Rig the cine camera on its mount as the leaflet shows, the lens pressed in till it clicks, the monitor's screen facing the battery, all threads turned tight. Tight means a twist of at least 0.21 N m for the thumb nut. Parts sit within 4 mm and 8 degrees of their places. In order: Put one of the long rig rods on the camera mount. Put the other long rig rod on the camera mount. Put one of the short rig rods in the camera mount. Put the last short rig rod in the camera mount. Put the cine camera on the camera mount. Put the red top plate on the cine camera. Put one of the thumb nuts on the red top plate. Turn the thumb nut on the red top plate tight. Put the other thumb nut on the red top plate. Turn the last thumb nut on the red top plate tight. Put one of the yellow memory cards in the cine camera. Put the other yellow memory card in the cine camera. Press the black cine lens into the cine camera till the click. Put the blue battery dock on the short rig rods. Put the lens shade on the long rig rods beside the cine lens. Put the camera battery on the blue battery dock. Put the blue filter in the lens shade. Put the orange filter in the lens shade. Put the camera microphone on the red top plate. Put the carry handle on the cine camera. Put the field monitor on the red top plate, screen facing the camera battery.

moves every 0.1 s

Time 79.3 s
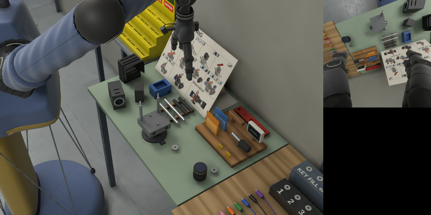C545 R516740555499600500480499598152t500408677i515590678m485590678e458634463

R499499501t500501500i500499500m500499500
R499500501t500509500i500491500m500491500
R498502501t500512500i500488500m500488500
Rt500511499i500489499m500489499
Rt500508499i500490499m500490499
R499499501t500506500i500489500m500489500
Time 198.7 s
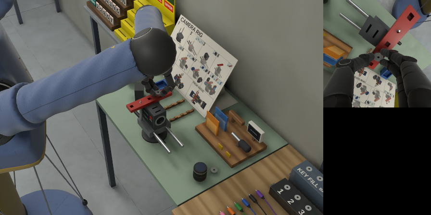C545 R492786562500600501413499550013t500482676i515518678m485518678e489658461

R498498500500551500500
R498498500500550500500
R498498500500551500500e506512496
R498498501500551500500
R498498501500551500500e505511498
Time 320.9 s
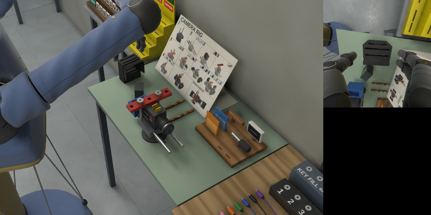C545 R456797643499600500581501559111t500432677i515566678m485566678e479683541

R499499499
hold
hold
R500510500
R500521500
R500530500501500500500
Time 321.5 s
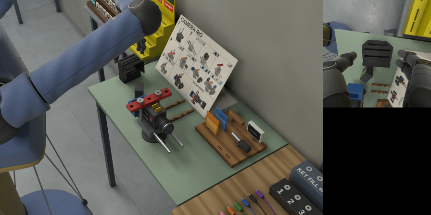C545 R457801643499600500581501559111t500432677i515566678m485566678e480686542

R501529501e505520503
R500524500e503515503
R499516500e501511504
R499508499e501507502
R499502499
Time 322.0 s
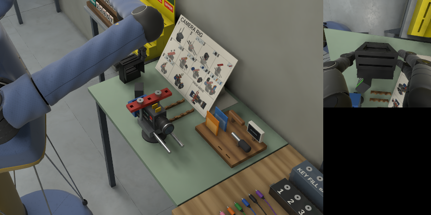C545 R457812643499600500581500559111t500432677i515566678m485566678e482693543

hold
hold
Rt500506500i500496500m500495500
hold
Rm500495500
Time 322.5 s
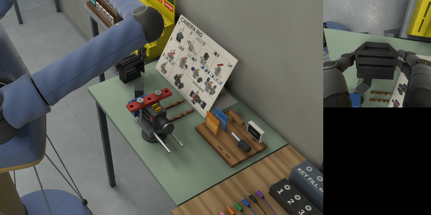C545 R457812643499600501581500559104t500436677i515563678m485563678e482693543

Ri500496500m500495500
Rt500501500i500496500m500495500
Rt500502500i500496500m500495500
Rt500503500i500496500m500495500
Rt500503500i500496500m500495500
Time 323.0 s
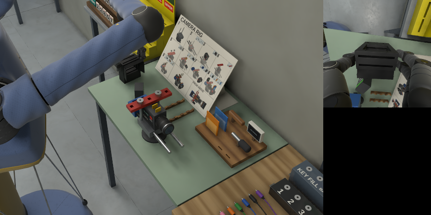C545 R457812643499600501581500559095t500439677i515558678m485556678e482693543

Rt500499500i500496500m500495500
Ri500496500m500500501
Ri500496500
Ri500495500m500501500
Rt500512500i500493499m500491499
Rt500525498i500485498m500482498
Rt500534496i500478497m500476497
Rt500532496i500477497
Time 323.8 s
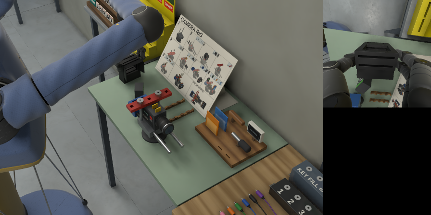C545 R457813643499600501581500559090t500441676i515554678m485554678e482693543

Rt500533496i500475497m500475497
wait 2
R500484498
R502469493
R506458481e505474477
R511453469500501500500e509470466
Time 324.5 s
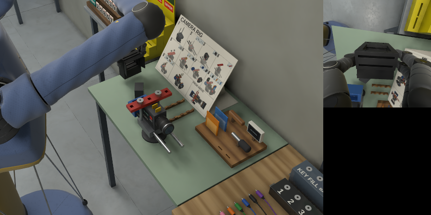C545 R459800638500600501581500559089t500442676i515554678m485554678e483686538

R516454460e512471457
R519457455e513474452
R520461453499501501500e512477450
R520464452e511479450
R520466452499501500500e509480449
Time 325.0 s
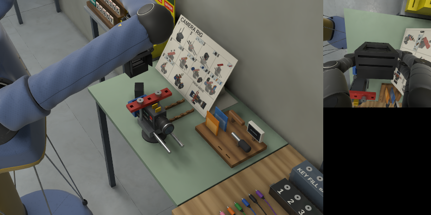C545 R469780615499600501582500558089t500442676i515554678m485554678e489673513

R520467450e507481447
R520470449e505484446
R521472449499501500500e504486446
R523473448e502487445
R522475448e498484446
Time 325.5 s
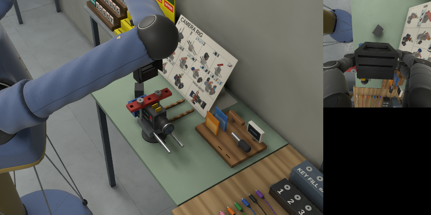C545 R480766588500600502582499557089t500442676i515554678m485554678e491664484

R521479449e489474447
R521480450499501500500e486474449
R520482450e489485449
R522484447499501500500e492493447
R523488446e484484449
